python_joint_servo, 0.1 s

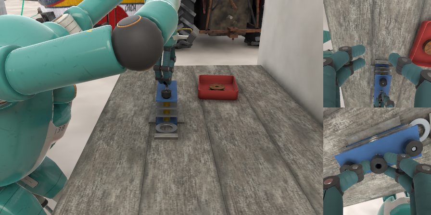R joints 129 40 -64 96 104 -103 -166, 451 15 114, 0 0 -100, -29 -96 0, 18, tips 0 -18 145, 12 18 146, -12 17 146. L joints 148 84 -83 112 -57 103 64, 418 223 189, -1 0 -100, 100 2 -1, 36, tips 0 27 145, 12 -26 146, -12 -26 146. Torso joints 342. Base. Camera 476 -784 385, -5 91 -42, 100 4 -2
right.servo_j([2.245, 0.703, -1.114, 1.673, 1.824, -1.805, -2.898])
right.gripper.move(0.018)
right.move_thumb(0.000, -0.018, 0.145)
right.move_index(0.012, 0.018, 0.146)
right.move_middle(-0.012, 0.017, 0.146)
left.servo_j([2.583, 1.472, -1.455, 1.962, -0.996, 1.791, 1.118])
left.gripper.move(0.036)
left.move_thumb(0.000, 0.027, 0.145)
left.move_index(0.012, -0.026, 0.146)
left.move_middle(-0.012, -0.026, 0.146)
torso.move(0.342)
base.move(0.000, 0.000, 0.000)

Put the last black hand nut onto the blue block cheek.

right.servo_j([2.237, 0.703, -1.117, 1.680, 1.816, -1.798, -2.895])
right.gripper.move(0.003)
right.move_thumb(0.000, -0.005, 0.140)
right.move_index(0.012, 0.006, 0.142)
right.move_middle(-0.012, 0.006, 0.142)
left.move_thumb(0.000, 0.026, 0.145)
left.move_middle(-0.012, -0.027, 0.146)
